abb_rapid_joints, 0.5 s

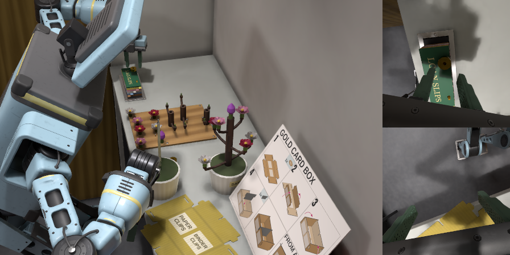R joints 92 74 -57 144 100 -103 70, 289 -296 79, -20 0 -98, 0 100 0, 110. L joints 101 117 -73 123 96 -83 -92, 273 556 91, 0 0 -100, 99 -16 0, 40. Torso joints 327. Base. Camera 390 -1347 1183, 5 80 -60, 100 -6 0
T_ROB_R: MoveAbsJ [92.4,73.9,-56.7,143.7,99.7,-103.2,69.6], vmax, fine, tool0;
T_ROB_R: g_MoveTo 110.0;
T_ROB_L: MoveAbsJ [101.4,116.6,-73.2,122.6,96.4,-83.1,-92.0], vmax, fine, tool0;
T_ROB_L: g_MoveTo 40.0;
Set_torso [327.2];
Set_base [0.0,0.0,0.0];

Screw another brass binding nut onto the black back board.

T_ROB_R: MoveAbsJ [92.3,73.9,-56.8,143.7,99.5,-103.1,69.5], vmax, fine, tool0;
T_ROB_L: MoveAbsJ [101.1,104.9,-66.7,135.3,95.6,-87.8,-60.8], vmax, fine, tool0;
